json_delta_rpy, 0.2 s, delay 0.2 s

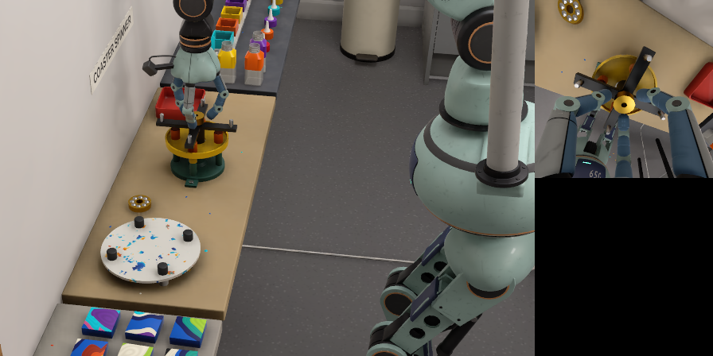R 503 118 926, 1 0 -100, 7 -100 0, 41, tips 0 -28 147, 25 14 147, -24 14 146. Base. Camera -41 1542 1840, 22 -79 -57, -96 -28 2

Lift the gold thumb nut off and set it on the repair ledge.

{"arm": {"rotation": {"roll": 0.0, "pitch": 0.0, "yaw": -23.0}}}
